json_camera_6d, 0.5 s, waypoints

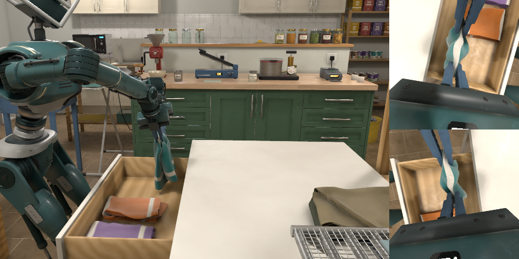R -134 34 1343, 15 76 63, 99 -15 -6, 6. L -133 18 1430, 14 98 -16, -99 16 7, 8. Base. Camera 1312, 0 -96 -28
{"right": {"position": [-0.134, 0.034, 1.343], "rotation": [-0.054, -0.633, 0.773, 0.987, -0.153, -0.056], "gripper": 0.006}, "left": {"position": [-0.133, 0.018, 1.430], "rotation": [-0.095, -0.148, -0.984, -0.985, 0.157, 0.072], "gripper": 0.008}, "base": [0.000, 0.000, 0.000]}

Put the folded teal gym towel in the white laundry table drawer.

{"right": {"position": [-0.222, 0.064, 1.354], "rotation": [0.034, -0.636, 0.771, 0.987, -0.100, -0.126], "gripper": 0.005}, "left": {"position": [-0.214, 0.044, 1.444], "rotation": [-0.170, -0.157, -0.973, -0.980, 0.134, 0.149], "gripper": 0.007}, "base": [0.000, 0.000, 0.000]}
